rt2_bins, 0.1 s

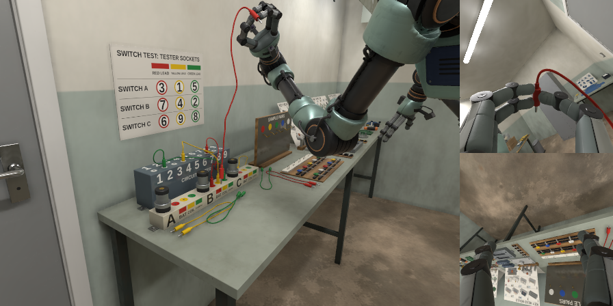R 428 -293 223, 42 -15 -89, -6 98 -19, 126, tips 0 -75 146, 12 74 147, -12 74 147. L 377 368 563, -61 65 46, 29 72 -63, 5, tips 0 12 130, 12 -10 131, -12 -10 131. Base. Camera -226 696 420, 88 -39 -28, -41 -91 1

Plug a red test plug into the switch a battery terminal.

0 128 128 128 128 128 128 0 128 128 128 128 128 128 128 128 128 128 127 128 129 129 128 255 128 128 128 128 128 128 128 128 128 128 128 128
